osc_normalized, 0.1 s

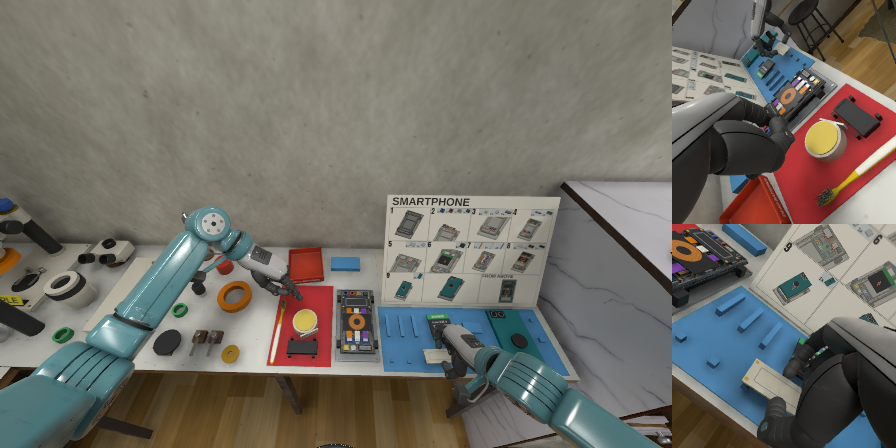R 343 -231 23, -1 16 -99, 100 6 0, 14, tips 17 26 107, 17 66 109, 6 45 62. L 450 154 111, 0 0 -100, 6 100 0, 0, tips 33 -78 95, 28 -106 124, 5 -40 64. Base. Camera 130 2 646, 72 2 -70, 3 -100 0

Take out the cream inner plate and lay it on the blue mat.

[-0.006, -0.054, -0.033, 0.002, -0.001, 0.007, 1.00, -0.001, -0.006, 0.002, 0.006, 0.006, -0.005, 0.000, 0.000, 0.000, 0.000, 0.000, 0.000, 0.000, 0.000, 0.000, 1.00, 0.000, 0.000, 0.000, 0.000, 0.000, 0.000, 0.000, 0.000, 0.000, 0.000, 0.000, 0.000]
